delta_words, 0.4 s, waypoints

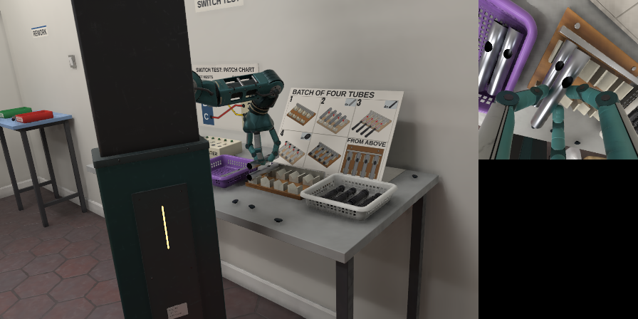R 49 373 1206, 9 99 -7, 72 -11 -68, 28, tips 0 -24 153, 19 11 152, -19 11 152. Base. Camera 458, -2 29 96, 100 8 0

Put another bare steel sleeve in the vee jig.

R right 35 down 9 near 25 tipnear 2 tipright 2 close 15t500507498i496498499m504498499 B500500500
